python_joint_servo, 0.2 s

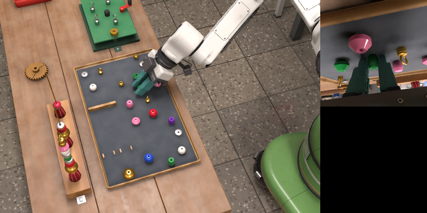R joints 112 89 -121 125 38 -33 49, 682 -374 22, 63 -11 -77, 17 99 0, 19. Torso joints 389. Base. Camera 996 369 1095, -26 -50 -83, -89 46 0
arm.servo_j([1.958, 1.545, -2.115, 2.175, 0.661, -0.577, 0.849])
arm.gripper.move(0.019)
torso.move(0.389)
base.move(0.000, 0.000, 0.000)

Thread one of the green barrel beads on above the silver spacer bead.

arm.servo_j([1.959, 1.570, -2.100, 2.192, 0.683, -0.581, 0.854])
arm.gripper.move(0.016)
